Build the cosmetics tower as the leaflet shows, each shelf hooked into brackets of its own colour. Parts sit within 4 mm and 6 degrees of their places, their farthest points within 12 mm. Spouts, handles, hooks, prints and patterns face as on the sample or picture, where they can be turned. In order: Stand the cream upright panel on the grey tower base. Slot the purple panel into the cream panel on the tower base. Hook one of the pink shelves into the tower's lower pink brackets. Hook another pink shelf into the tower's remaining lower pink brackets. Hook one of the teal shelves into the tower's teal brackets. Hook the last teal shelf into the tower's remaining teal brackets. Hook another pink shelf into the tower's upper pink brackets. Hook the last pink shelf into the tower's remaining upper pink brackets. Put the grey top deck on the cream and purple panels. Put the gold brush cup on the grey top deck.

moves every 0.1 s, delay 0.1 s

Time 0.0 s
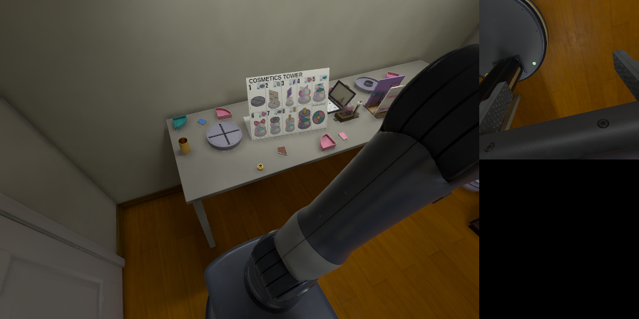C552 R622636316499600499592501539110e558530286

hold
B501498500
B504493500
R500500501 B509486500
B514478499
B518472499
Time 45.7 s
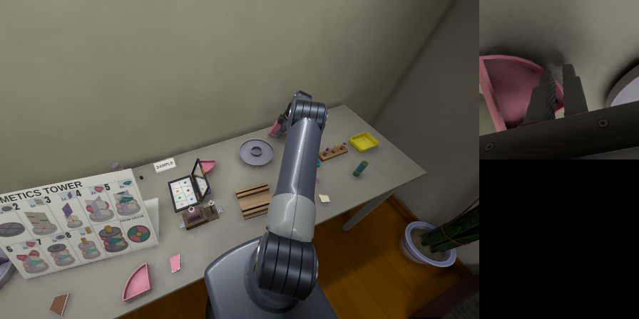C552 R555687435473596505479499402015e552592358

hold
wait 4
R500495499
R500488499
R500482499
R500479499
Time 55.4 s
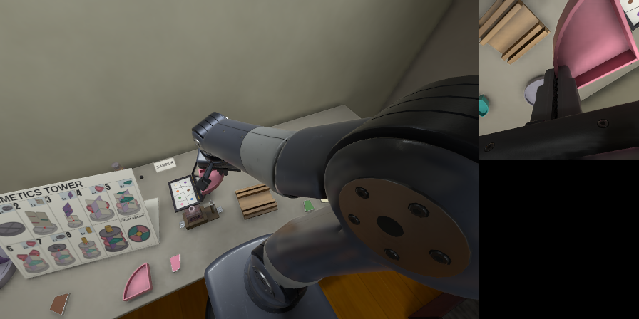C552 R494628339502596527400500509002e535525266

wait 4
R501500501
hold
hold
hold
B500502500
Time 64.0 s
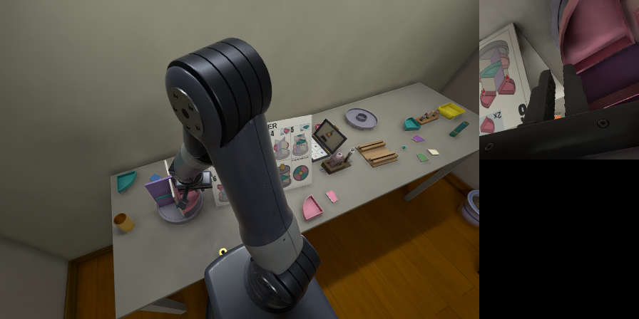C552 R471662344499596527400501493012e504532298

R516473495499504501500
R521480497498511502500
R528488498497518504503
R534493499495524506500
R537497500494527506500
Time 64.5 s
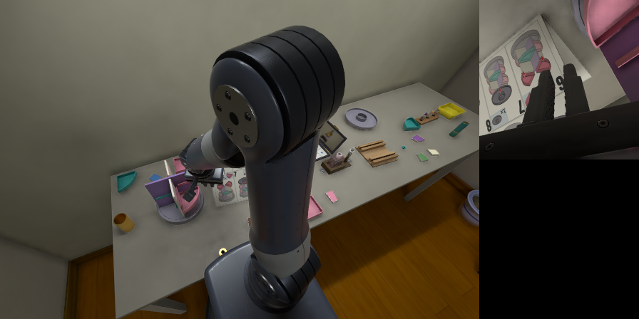C552 R484652343499597522402495518015e517527290

R538500500495528505500
R538502499495529505500
R538502500495530504500
R537502500494529503500
R537502500494529503500
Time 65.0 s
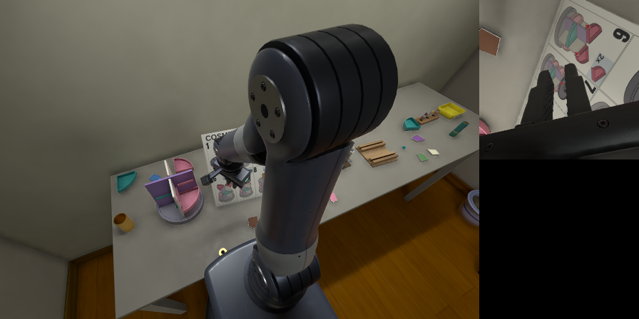C552 R504653343500599512426491567015e524526289

R537502500495529502500
R537502500495529501500
R537502499495529501500
R538501499495530501500
R538501498495530500500
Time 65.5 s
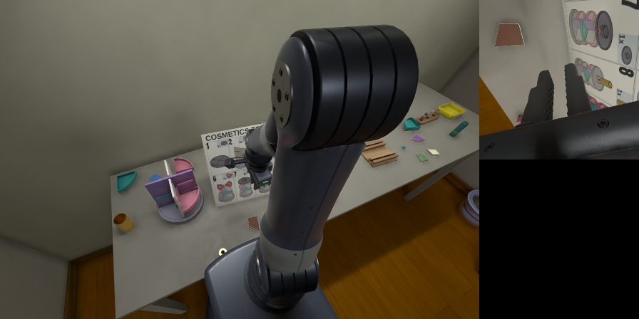C552 R524654342500600503474497596015e529526291

R537502498495529499500
R537502497495529498500
R537501496495530498500
R536501494495529498500
R536502492495529497500
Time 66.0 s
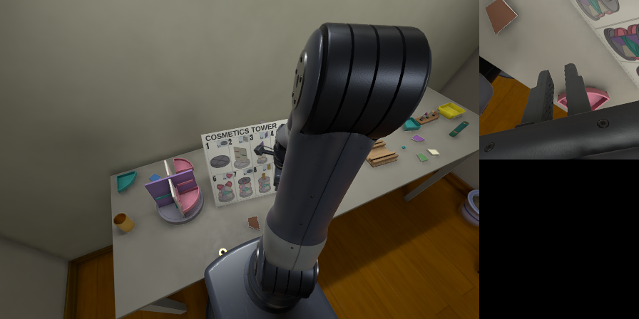C552 R544655340501600493529507596015e534527295

R537502489495530496500
R535501488495529496500
R533501486495528495500
R529502485495525495500
R523507485495525495500
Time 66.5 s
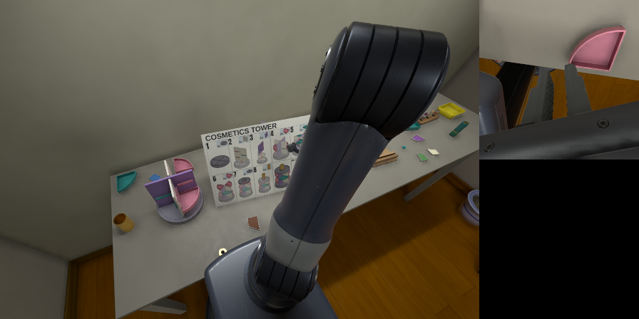C552 R562656333501599483574510566015e541528298

R517516489496525495500
R512524492496524494500
R508529494496523494500
R504532497496521494500
R502533498497520494500
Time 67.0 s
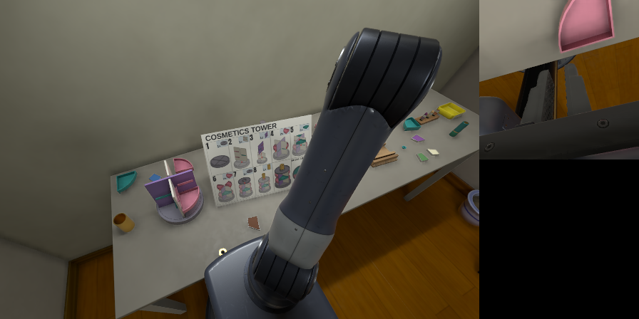C552 R568669329502597474596505528015e550535311

R500528499498517495500
R500519499498511497500
R500511500499506498500
hold
hold
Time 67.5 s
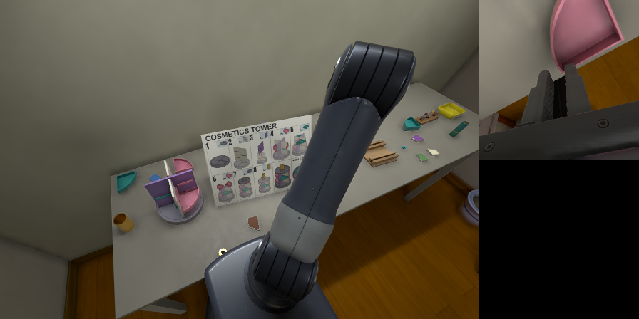C552 R568678329503596471600500509015e554542320

hold
hold
hold
R499499499
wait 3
R500505499
R500510499
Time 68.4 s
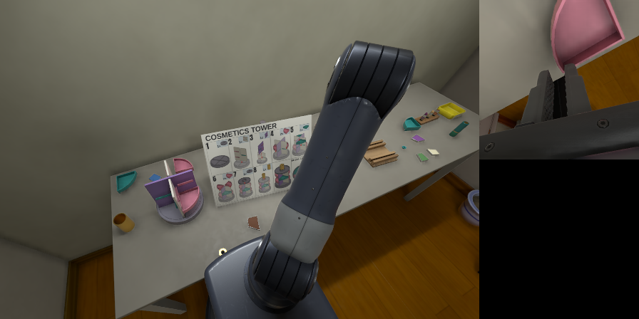C552 R568678328503596471600500509015e554541320

R500514500
R500516501
R500514500
R500509500
hold
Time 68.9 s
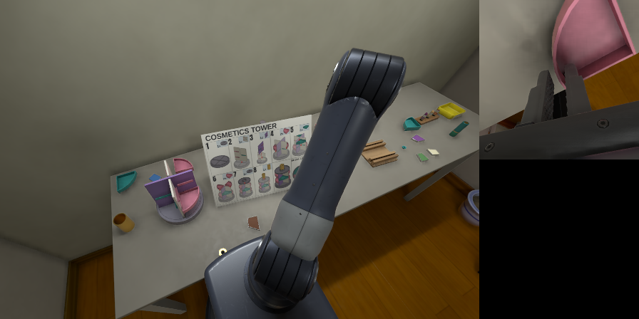C552 R568685328502596471600500509015e557546326

hold
R500500499500500500485
R500500499
hold
hold
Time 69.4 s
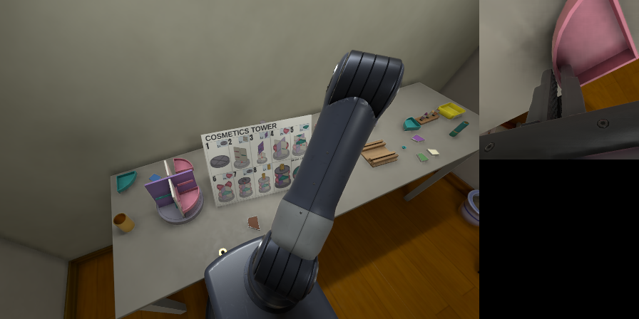C552 R568686328502596471600500509003e557547327

hold
hold
R500493500
R500484500
R500472499
R499461499
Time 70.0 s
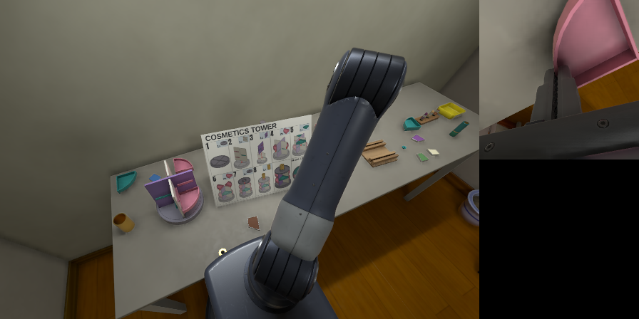C552 R568683328502596471600500509002e556545324

R497451501
R494447503
R489448506
R483453510
R475468514500501501500
